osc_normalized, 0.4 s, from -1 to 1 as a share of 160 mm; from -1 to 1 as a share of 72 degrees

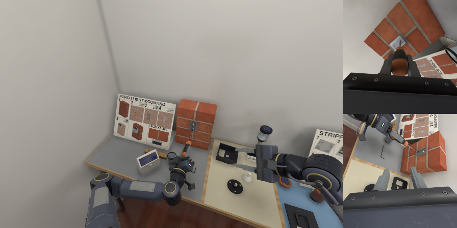R 466 -101 286, 42 70 -58, 68 19 71, 48. L 537 117 164, 100 0 0, 0 73 -68, 29. Base. Camera 54 29 747, 76 27 -59, 33 -94 0

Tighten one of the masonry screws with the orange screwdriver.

[0.002, 0.000, -0.001, 0.000, 0.000, 0.000, 0.14, 0.008, 0.004, 0.004, 0.037, 0.001, 0.003, 1.00, 0.000, 0.000, 0.000]
